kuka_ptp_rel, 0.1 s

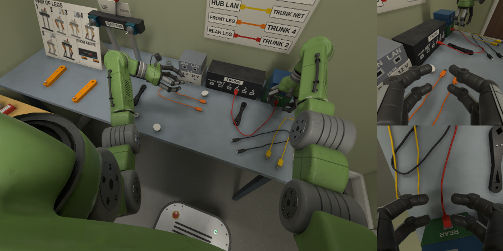R joints -1 50 36 14 48 -131 -29, 672 -186 837, -7 1 -100, 22 98 0, 31, tips 19 -24 131, 18 24 131, -18 24 130, -18 -24 130. L joints 31 9 55 46 112 -129 62, 602 255 898, 40 -80 -45, -90 -44 0, 26, tips 18 21 147, 18 -21 146, -18 -21 146, -18 21 147. Torso joints 570. Base. Camera 99 26 1402, 50 19 -84, 35 -94 0

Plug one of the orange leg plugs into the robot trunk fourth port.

R: PTP_REL {A1 0.50, A2 0.89, A3 1.43, A4 -2.72, A5 1.41, A6 -1.08, A7 4.30}
R: GRIP(31.2)
L: PTP_REL {A1 -1.49, A2 4.41, A3 -4.22, A4 -3.37, A5 1.51, A6 -0.87, A7 -2.82}
L: GRIP(26.2)
SET_torso({t1 -1.2})
